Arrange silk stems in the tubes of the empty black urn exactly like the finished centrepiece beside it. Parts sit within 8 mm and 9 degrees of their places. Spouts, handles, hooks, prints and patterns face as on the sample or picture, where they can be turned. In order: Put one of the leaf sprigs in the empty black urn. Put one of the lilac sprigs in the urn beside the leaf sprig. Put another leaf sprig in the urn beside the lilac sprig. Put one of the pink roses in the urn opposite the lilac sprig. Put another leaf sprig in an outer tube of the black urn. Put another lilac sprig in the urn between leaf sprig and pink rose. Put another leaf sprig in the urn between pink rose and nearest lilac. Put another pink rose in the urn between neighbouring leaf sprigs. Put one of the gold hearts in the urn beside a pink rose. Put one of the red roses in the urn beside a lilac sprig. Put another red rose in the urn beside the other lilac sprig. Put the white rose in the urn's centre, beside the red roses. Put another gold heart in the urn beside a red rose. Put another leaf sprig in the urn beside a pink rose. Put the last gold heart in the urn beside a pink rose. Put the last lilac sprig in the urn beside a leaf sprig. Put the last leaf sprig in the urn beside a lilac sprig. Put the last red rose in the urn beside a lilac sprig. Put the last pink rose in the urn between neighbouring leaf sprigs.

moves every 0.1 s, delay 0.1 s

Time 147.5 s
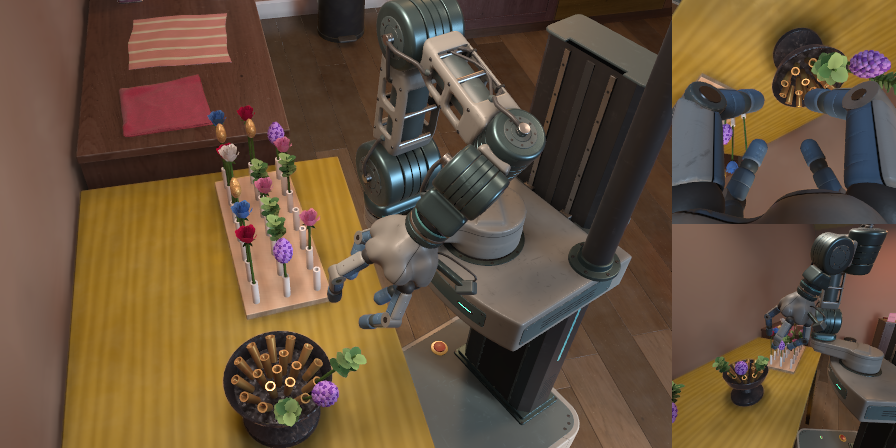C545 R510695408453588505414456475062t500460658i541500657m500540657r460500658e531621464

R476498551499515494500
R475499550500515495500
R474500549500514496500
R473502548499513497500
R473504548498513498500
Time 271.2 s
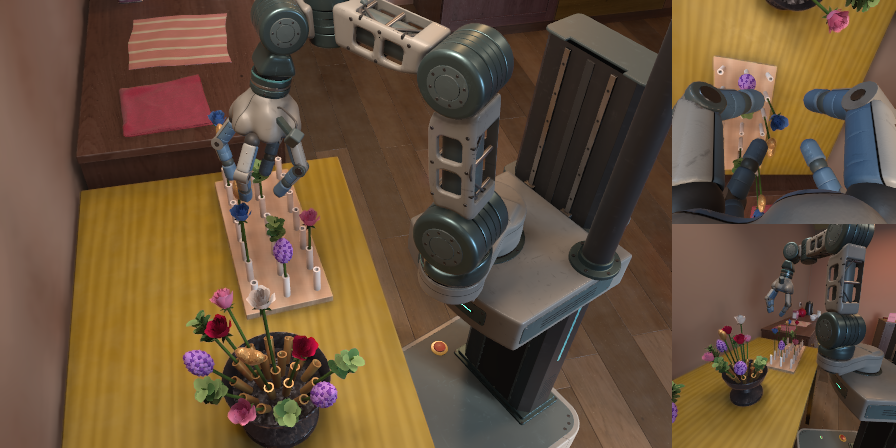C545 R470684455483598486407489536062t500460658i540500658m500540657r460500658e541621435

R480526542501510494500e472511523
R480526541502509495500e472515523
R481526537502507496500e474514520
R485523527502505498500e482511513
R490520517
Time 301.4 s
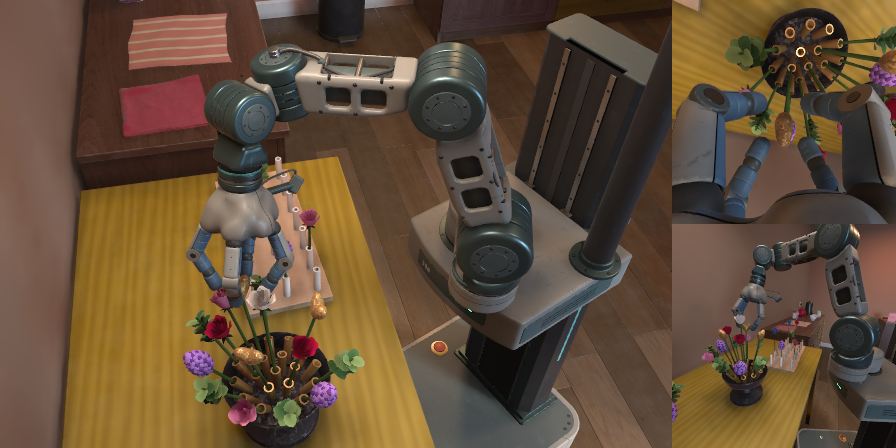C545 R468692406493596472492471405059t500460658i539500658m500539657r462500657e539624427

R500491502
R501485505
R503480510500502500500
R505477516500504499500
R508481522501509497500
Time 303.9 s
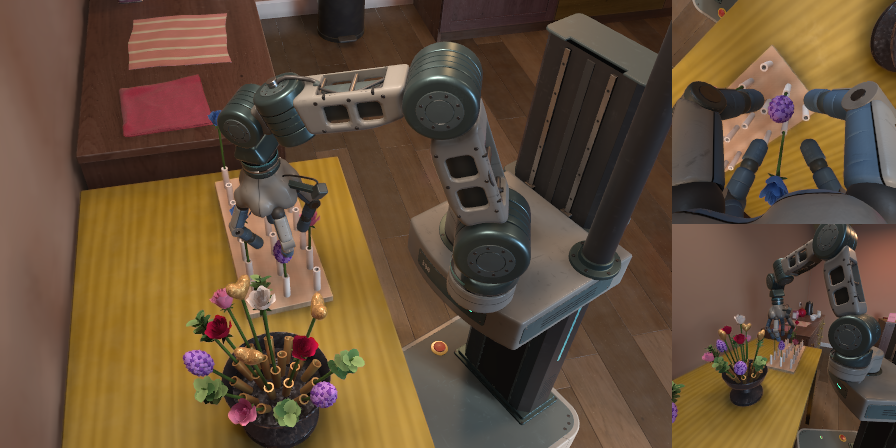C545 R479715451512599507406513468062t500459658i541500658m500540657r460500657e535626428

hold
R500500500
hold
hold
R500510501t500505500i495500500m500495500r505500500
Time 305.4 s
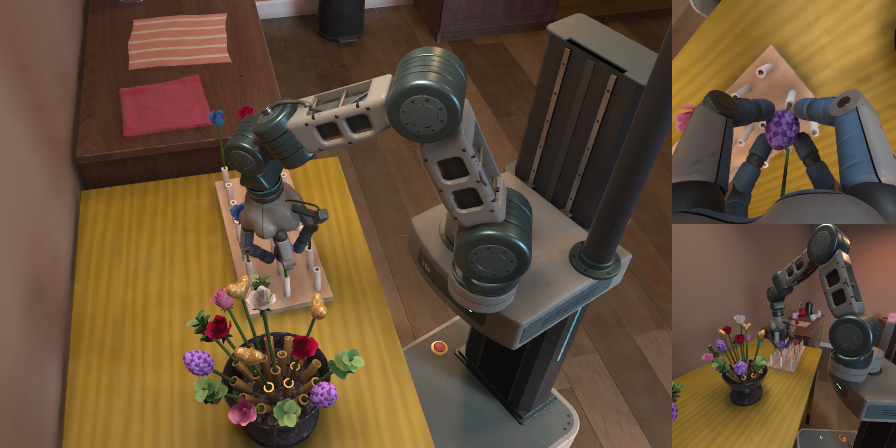C545 R480726452512599508406514469033t500475658i526500658m500526658r472500657e532627430

Rt500500499i495500500m500501500r499500500
Rt500502499i499500499m500498499r501500499
Rt500506498i494500497m500491497r508500497
Rt500509497i489500495m500486495r513500495
R500499500
R499492500m500488495r511500496
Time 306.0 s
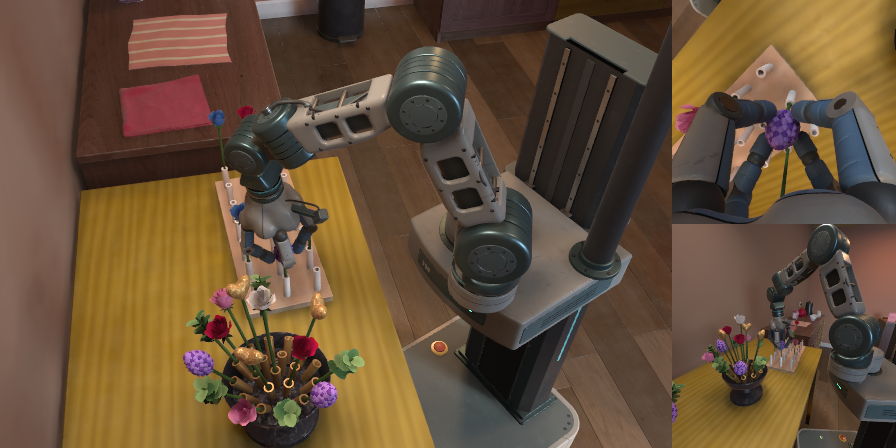C545 R480726452512599508406514469030t500476658i523500657m500525658r473500657e533627429

R499483500
R500473500
R500466500
R500461499499499501500t500510496i488500495m500486494r513500495
R502461498497498501500i486500494m500484493r515500494
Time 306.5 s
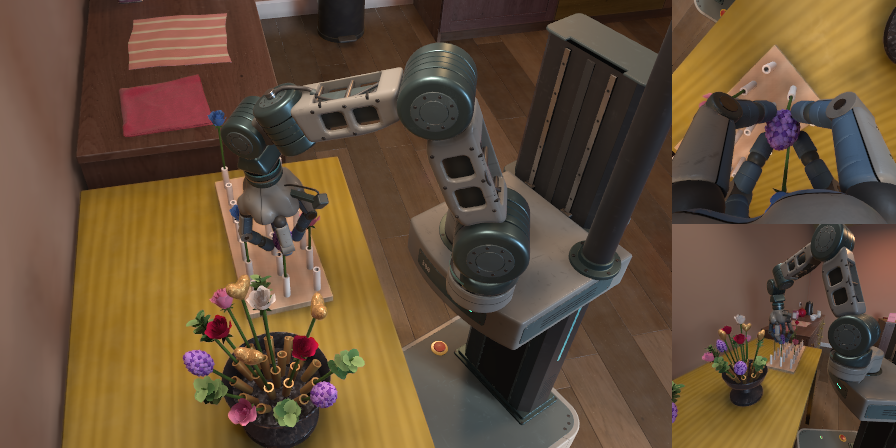C545 R480714452512599508406513469030t500476658i523500657m500525658r473500657e538624428

R506465494494496502500t500511495i486500493
R508470489490493504500
R510475484487491506500
R511478481486490506500
R511483477486489506500
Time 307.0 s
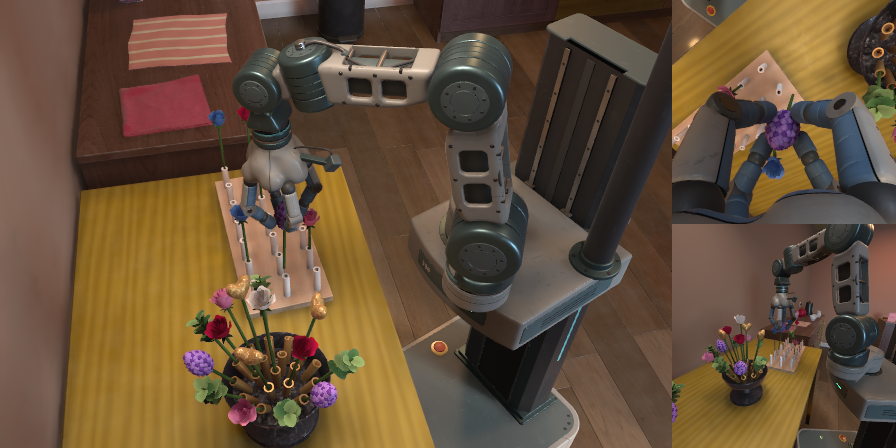C545 R483697446504600494409501458029t500477657i523500657m500525658r473500657e548621428

R512490474485489507500
R511498471485489507500
R510505470485490507500
R507511472486491506500
R505514475488492505500
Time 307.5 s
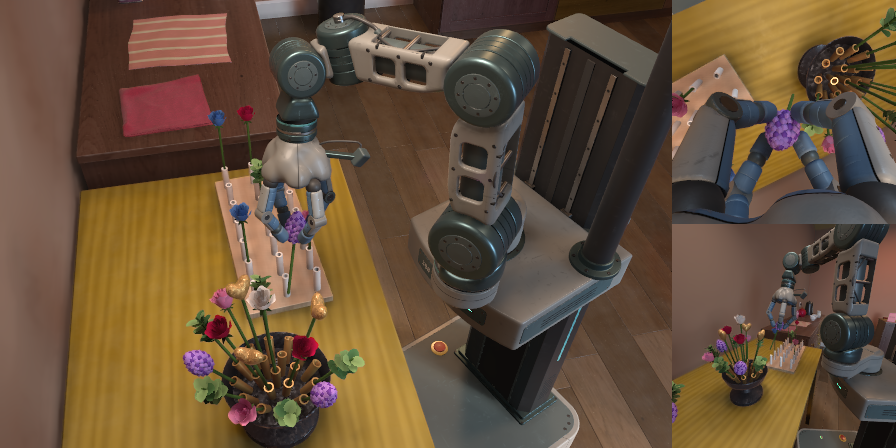C545 R488695432495596471420478443029t500477657i523500657m500525658r473500657e552620427

R502517481492495504500
R499517487496497502500
R499511493i486500494
R499504498499500500500
R500500500m499483492
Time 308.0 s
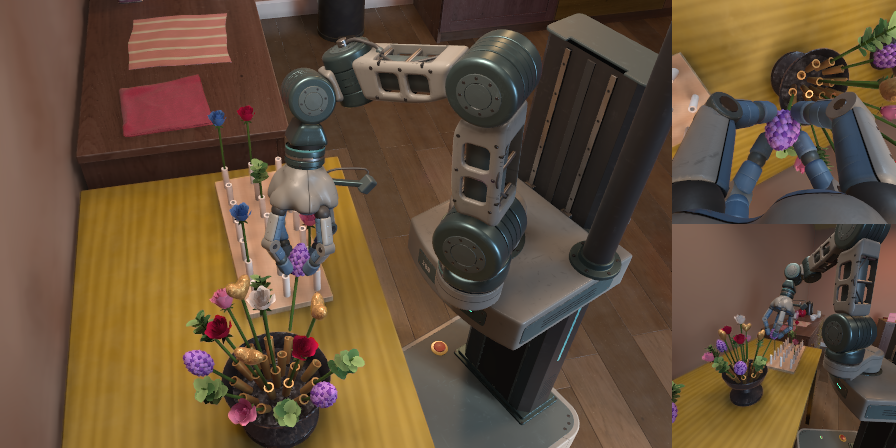C545 R489702424493592461426469440029t500477657i523500657m500525658r473500657e552620428

hold
hold
R501502498502500500500
R502504495503501501500
R502507493
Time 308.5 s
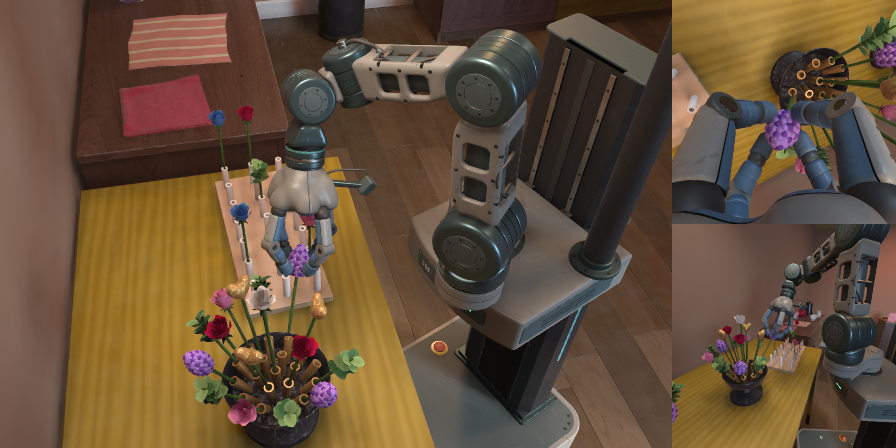C545 R489702424493592462425470440029t500477657i523500657m500525657r473500657e554620427

R500510494
R498513494
R497514492
R498514492
R498514493
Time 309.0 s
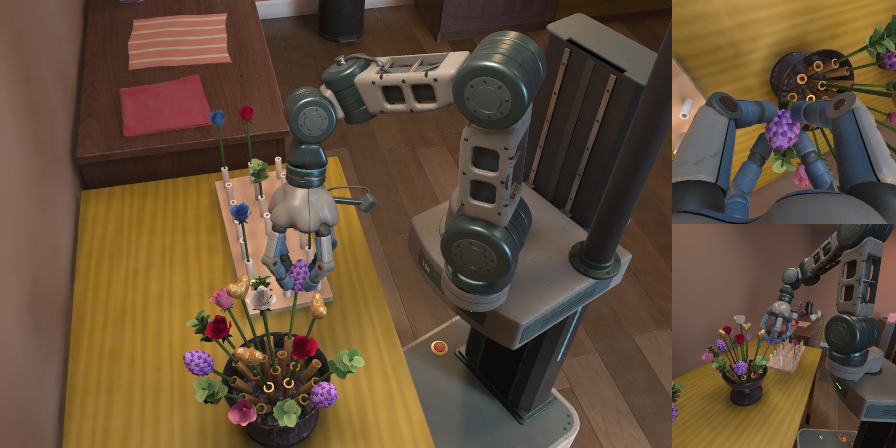C545 R488708420492593463425470441029t500477657i523500657m500525657r473500657e554620427

R498511496499500501500
R500508498
R500504499
hold
Rt500510496m499484493
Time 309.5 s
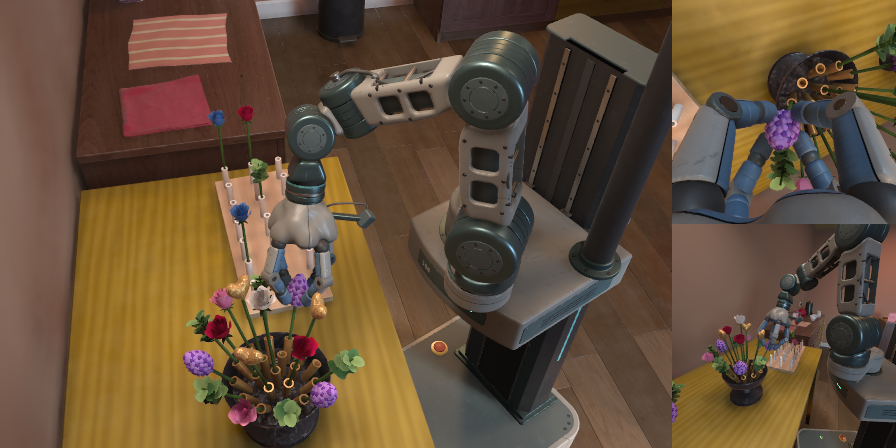C545 R488713418491592462426469441029t500477657i523500657m500525657r473500657e552620427

Rm499484493
Rm499484493
Rt500505498i493500497m499492497r508500497
R500499501t500500499i499500500m500501500r501500500
R500498501t500498500i502500500m500502500r498500500
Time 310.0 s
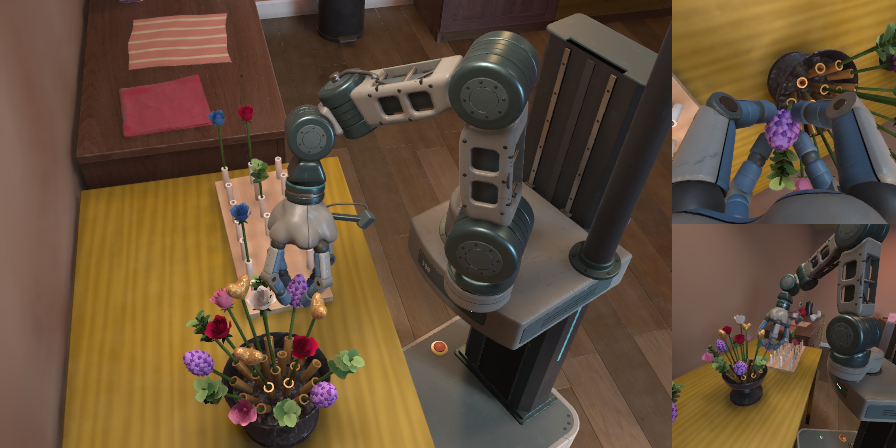C545 R488713418491592462426469441031t500476658i524500657m500525658r473500657e553620427

R500498501t500496500i504500500m500504500r496500500
R501494502t500489500i511500500m500510500r490500500
R502488505t500484500i516500500m500514500r485500500
R501480512t500488500i512500500m500511500r491500500
R500474519501501499500t500495500i507500500
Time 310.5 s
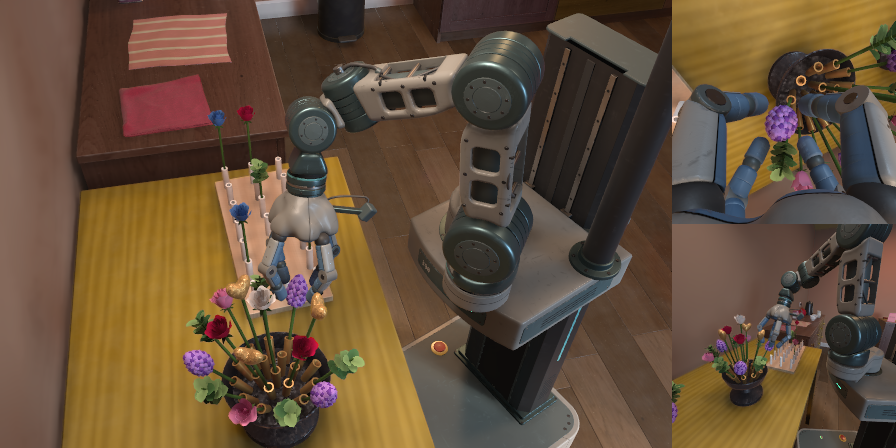C545 R488707421491592463426469441060t500460658i538500658m500539658r460500658e554620427

R498473530504503497500
R496477542508506494500
R492482550511509492500
R488487553513510492500
R485491553514510492500
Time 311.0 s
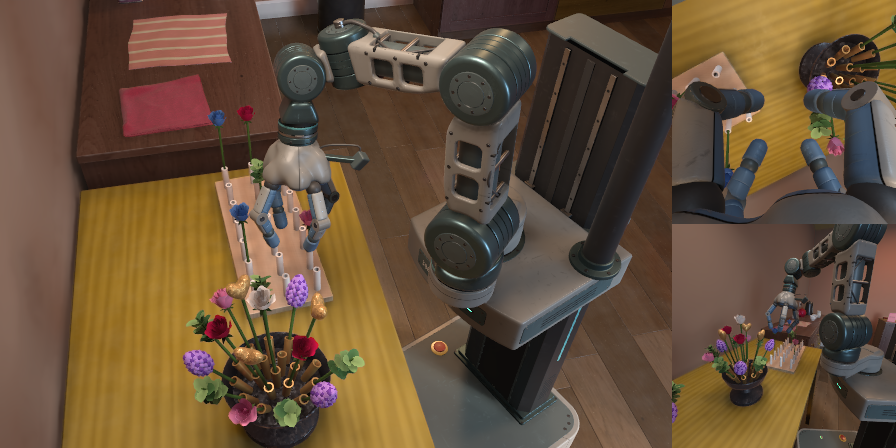C545 R486696443497597477417485447062t500460658i540500658m500541658r459500658e549620429

R483496553514511492500e480507513
R482501551514511492500
R482506547514511493500
R480509544514511494500
R479514545515511495500
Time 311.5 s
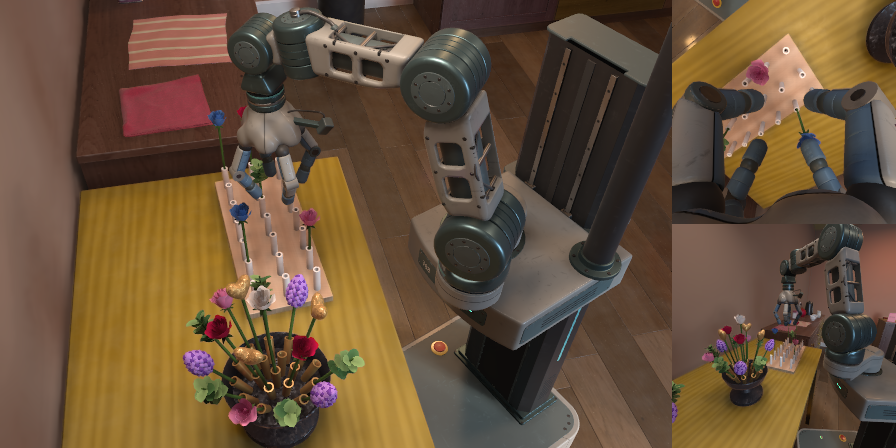C545 R477697470508600499407507463062t500460658i540500658m500541658r459500658e534625435

R479519546516511494500
R479524547516512494500
R479526547516511494500
R480527545515510495500
R482527541513508496500
